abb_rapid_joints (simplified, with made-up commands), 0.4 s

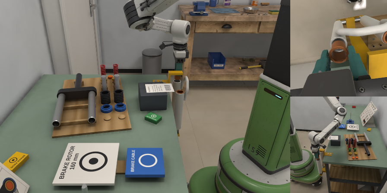R joints 57 58 105 82 -59 -73 56, 189 -418 34, 0 0 -100, 40 92 0, 38. Torso joints 597. Base. Camera 840 590 558, -36 -79 -49, -91 42 0
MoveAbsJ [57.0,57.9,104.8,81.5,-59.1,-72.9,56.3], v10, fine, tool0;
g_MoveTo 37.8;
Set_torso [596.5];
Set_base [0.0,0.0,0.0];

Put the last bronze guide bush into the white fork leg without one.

MoveAbsJ [57.4,56.6,105.1,79.1,-58.3,-71.5,57.8], v40, fine, tool0;
g_MoveTo 27.8;
Set_base [0.1,0.0,0.0];
